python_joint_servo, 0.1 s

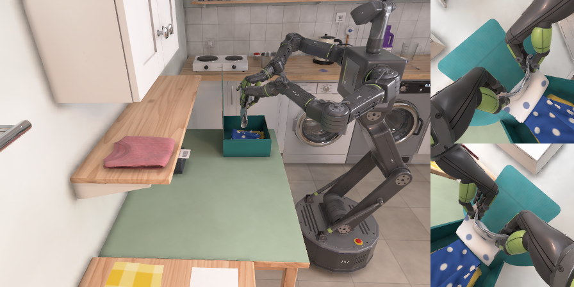R joints 102 33 -108 105 31 -42 81, 589 -23 1074, 40 21 -89, 80 40 45, 0, tips 15 37 125, 21 50 125, 4 48 126, -12 46 121, -28 88 110. L joints 76 40 -75 104 37 -49 50, 598 67 1067, 39 -19 -90, -81 40 -44, 0, tips 16 -33 124, 21 -48 125, 3 -47 125, -13 -47 122, -28 -49 109. Torso joints 459. Base. Camera 668 1381 1625, 6 -86 -51, -100 -5 -3
right.servo_j([1.779, 0.585, -1.886, 1.832, 0.542, -0.726, 1.416])
right.gripper.move(0.000)
right.move_thumb(0.015, 0.037, 0.125)
right.move_index(0.021, 0.050, 0.125)
right.move_middle(0.004, 0.048, 0.126)
right.move_ring(-0.012, 0.046, 0.121)
right.move_little(-0.028, 0.088, 0.110)
left.servo_j([1.329, 0.698, -1.317, 1.823, 0.652, -0.864, 0.875])
left.gripper.move(0.000)
left.move_thumb(0.016, -0.033, 0.124)
left.move_index(0.021, -0.048, 0.125)
left.move_middle(0.003, -0.047, 0.125)
left.move_ring(-0.013, -0.047, 0.122)
left.move_little(-0.028, -0.049, 0.109)
torso.move(0.459)
base.move(0.000, 0.000, 0.000)

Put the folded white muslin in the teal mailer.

right.servo_j([1.732, 0.575, -1.874, 1.775, 0.485, -0.688, 1.426])
right.move_thumb(0.020, 0.077, 0.103)
right.move_index(0.018, 0.026, 0.114)
right.move_middle(0.005, 0.035, 0.119)
right.move_ring(-0.012, 0.047, 0.121)
right.move_little(-0.027, 0.088, 0.110)
left.servo_j([1.313, 0.680, -1.326, 1.765, 0.626, -0.810, 0.866])
left.move_thumb(0.020, -0.072, 0.105)
left.move_index(0.018, -0.026, 0.114)
left.move_middle(0.005, -0.036, 0.119)
left.move_ring(-0.013, -0.048, 0.122)
left.move_little(-0.027, -0.049, 0.109)
torso.move(0.458)
